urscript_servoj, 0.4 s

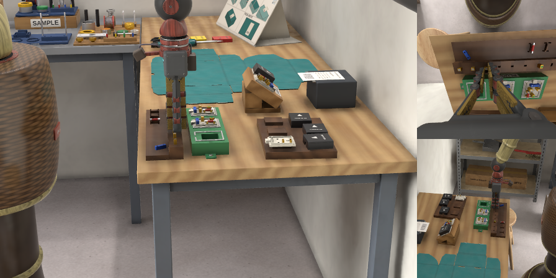R joints 5 16 40 103 0 21 -10, 492 -43 55, 0 0 -100, -8 100 0, 8. Torso joints 226. Base. Camera 569 -1565 603, 0 93 -36, 100 0 -1
servoj([0.0943, 0.2737, 0.7003, 1.7927, -0.0018, 0.3678, -0.1731])
rq_move(240)
set_torso([0.226])
set_base([0.000, 0.000, 0.0000])

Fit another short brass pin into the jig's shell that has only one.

servoj([0.0910, 0.2267, 0.6762, 1.8154, -0.0015, 0.4156, -0.1701])
rq_move(255)
